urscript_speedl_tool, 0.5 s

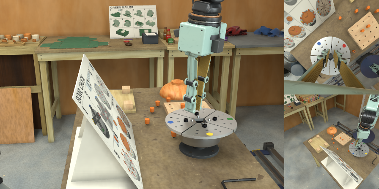R 152 363 935, -7 100 4, 66 1 75, 20. Base. Camera 507, 0 34 94, 100 1 0

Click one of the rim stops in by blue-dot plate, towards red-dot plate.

speedl(in_tool([-0.090, 0.211, 0.000, 0.08, 0.55, -0.31]), a=5)
rq_move(212)
set_base([0.000, 0.000, 0.000])
